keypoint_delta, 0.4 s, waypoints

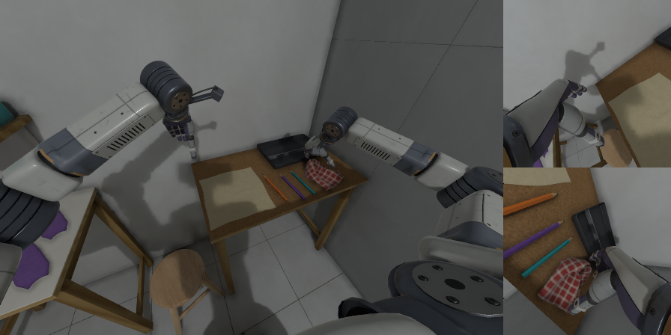R 275 411 550, 45 89 8, -57 22 79, 72, tips 15 -12 123, 15 105 124, 6 43 75, -10 40 66, -22 39 60. L -193 282 456, 0 100 0, 40 0 -92, 96, tips 15 12 123, 21 -106 124, 4 -106 125, -13 -107 122, -28 -104 102. Camera 520, 0 63 77, 100 0 0

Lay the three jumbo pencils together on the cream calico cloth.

R447517489514495524452522445t500500500i500500501m500500500r500499501l501500500 L500500499500500501500500501
